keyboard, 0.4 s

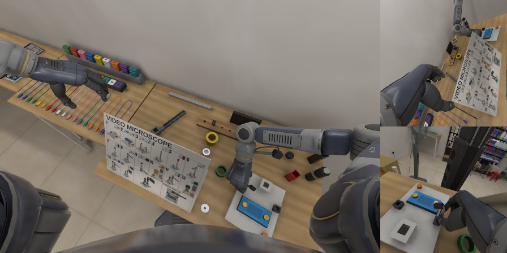R 215 695 119, 30 93 -21, -52 -3 -85, 1, tips 15 35 123, 16 57 124, 7 45 63, -10 43 56, -22 42 51. L -290 381 301, 0 100 0, -93 0 -36, 70, tips 15 -5 125, 21 -89 126, 4 -89 125, -12 -90 122, -27 -89 109. Base. Head 0 60. Camera 772, 0 87 49, 100 0 0

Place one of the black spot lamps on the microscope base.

R> d2 f6 k1 x1
